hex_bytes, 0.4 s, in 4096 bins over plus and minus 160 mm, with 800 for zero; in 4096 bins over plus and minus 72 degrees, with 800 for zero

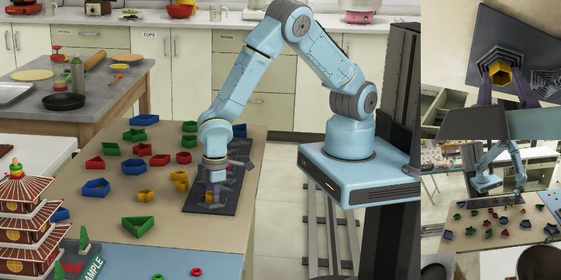R 15 694 1394, 0 100 0, -39 0 92, 32. Base. Camera 1527, 0 36 93, 100 0 0

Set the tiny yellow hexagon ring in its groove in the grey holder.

8017FC7ED80080080058B800800800
